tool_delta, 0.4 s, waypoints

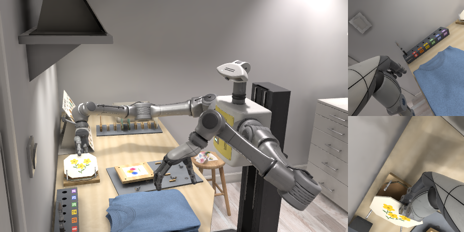R -439 687 1524, 24 33 -92, -7 95 32, 0, tips 17 41 135, 26 55 136, 7 56 135, -11 46 60. L 20 542 1010, 0 100 0, 96 0 27, 104, tips 9 10 133, 25 -112 135, 7 -113 135, -11 -113 131. Base. Camera 772, 1 30 95, 100 -2 0

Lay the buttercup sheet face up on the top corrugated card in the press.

R501504501501500500501t499514496i498494498m499495498r500499501 L500500500500500500500 B500500500
